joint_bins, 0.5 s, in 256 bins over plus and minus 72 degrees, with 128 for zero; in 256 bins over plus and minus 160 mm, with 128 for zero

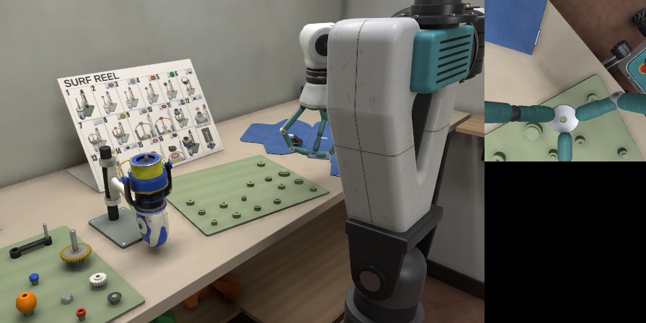R joints 90 81 -91 130 -94 87 122, 344 -292 64, 0 -1 -100, -31 95 -1, 24, tips 0 -19 166, 16 9 167, -16 9 167. Torso joints 300. Camera -204 550 486, 63 -67 -39, -73 -69 1

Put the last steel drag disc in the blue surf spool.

136 89 129 124 136 133 158 14 128 127 128 129 128 128 128 128 128 128
